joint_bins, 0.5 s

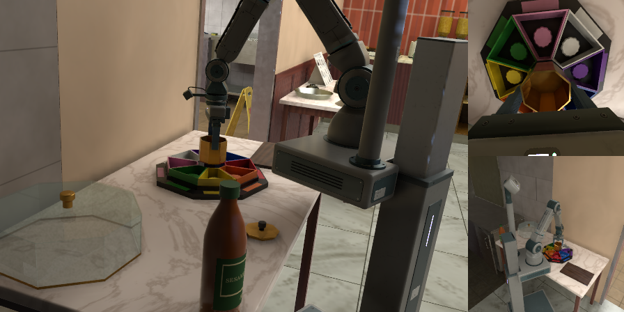R joints -20 33 11 123 -14 25 -14, 422 206 123, -1 0 -100, 82 -57 -1, 82. Torso joints 601. Base. Camera -608 1177 541, 66 -69 -31, -70 -71 8

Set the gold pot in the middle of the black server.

123 141 123 127 124 116 132 187 128 128 128 128
